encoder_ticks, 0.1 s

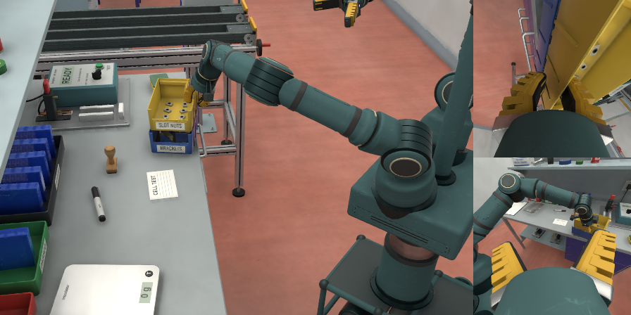R joints -10 -8 -3 126 64 52 68, 419 -55 407, 30 91 -30, 95 -29 7, 87. L joints 23 55 46 79 -77 54 -8, 728 162 128, 44 -1 -90, 72 60 34, 21. Torso joints 117. Camera -269 1322 982, 48 -66 -57, -80 -59 2
1939,1962,2008,3486,2782,2639,2817,87,2307,2673,2573,2951,1167,2659,1951,21,117

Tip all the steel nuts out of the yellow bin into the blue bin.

1940,1962,2008,3486,2782,2640,2817,87,2306,2673,2573,2951,1168,2659,1951,0,117
